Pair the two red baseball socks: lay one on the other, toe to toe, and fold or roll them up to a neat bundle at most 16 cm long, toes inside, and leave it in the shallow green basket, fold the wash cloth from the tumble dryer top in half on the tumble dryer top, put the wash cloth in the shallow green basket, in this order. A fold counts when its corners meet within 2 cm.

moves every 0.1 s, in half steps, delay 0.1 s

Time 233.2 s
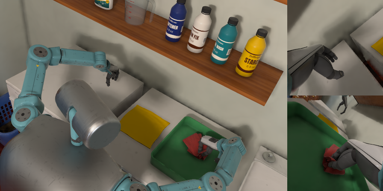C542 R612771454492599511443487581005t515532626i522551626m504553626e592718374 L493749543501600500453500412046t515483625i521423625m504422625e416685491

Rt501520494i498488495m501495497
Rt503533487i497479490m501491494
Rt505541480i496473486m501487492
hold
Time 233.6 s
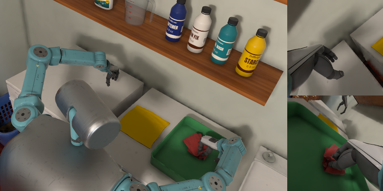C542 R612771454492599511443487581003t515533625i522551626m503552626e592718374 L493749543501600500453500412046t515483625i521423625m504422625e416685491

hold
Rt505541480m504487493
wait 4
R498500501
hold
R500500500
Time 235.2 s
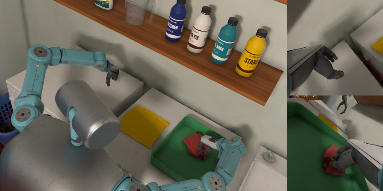C542 R612770454492599511443487581003t515533625i521550625m501552626e592718374 L493749543501600500453500412046t515483625i521423625m504422625e416685491

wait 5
R500496500
R497482506497500499500
R495468512496498497500
R494460515495498496500
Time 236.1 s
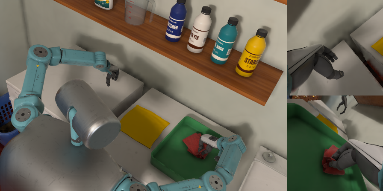C542 R611767456493599510443488581003t515533625i521550625m501552626e592716375 L493749543501600500453500412046t515483625i521423625m504422625e416685491

R494458515493500495500
R494458515493500495500
R494462515494500497500e498468517
R498476508
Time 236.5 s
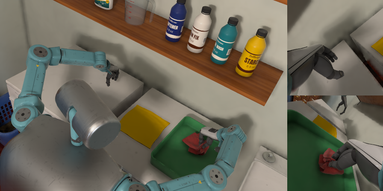C542 R610759458496600505442493581003t515533625i521550625m501551626e592712378 L493749543501600500453500412046t515483625i521423625m504422625e416685491

R499490503
R500498500500500500500
hold
hold
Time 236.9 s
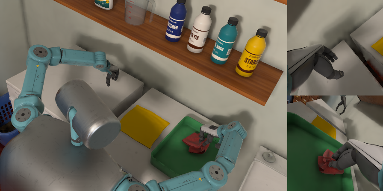C542 R610757459497600504442495581003t515533625i521550625m501551626e592709379 L493749543501600500453500412046t515483625i521423625m504422625e416685491

R492488514499502498500
R483474527496502497500
R480466534496502497500
R482464535496504497500
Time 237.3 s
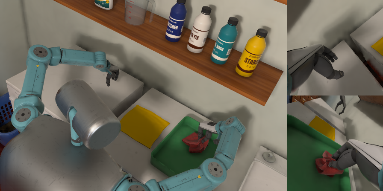C542 R608753462498600503443497582003t515533625i521550625m501551626e591708381 L493749543501600500453500412046t515483625i521423625m504422625e416685491

R483466532496504497500
R481468533496502497500
R480474534499502498500
R481478536499504498500
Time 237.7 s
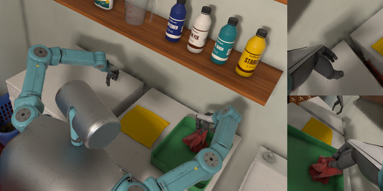C542 R604746469500600500445500583003t515533625i521550625m501551626e587703388 L493749543501600500453500412046t515483625i521423625m504422625e416685491

R481480533
R481484533500504500500
R482492530
R485498526500504500500
